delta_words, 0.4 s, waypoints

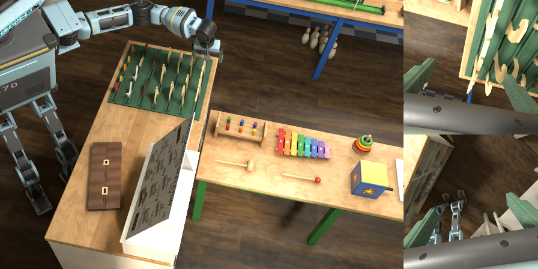R -680 1194 657, 0 100 0, -79 0 -61, 110. L 154 1346 1405, 13 97 22, -98 9 19, 110. Base. Camera 1567, 8 81 58, 100 -9 0

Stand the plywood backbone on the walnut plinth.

R right 0 L left 9 up 9 away 10 tipnear 12 tipleft 8 B500500500
